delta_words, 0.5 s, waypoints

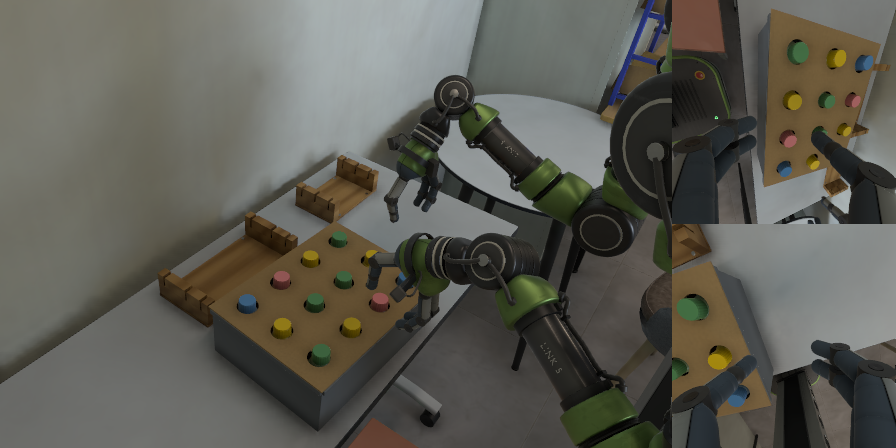R 202 712 975, 0 100 0, 77 0 64, 59, tips 0 -38 145, 12 37 146, -12 37 146. L 141 684 686, -29 92 26, -71 -39 59, 59, tips 0 39 145, 12 -38 147, -12 -38 147. Base. Camera 898, 5 62 79, 100 -8 0

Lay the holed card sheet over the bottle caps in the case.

done
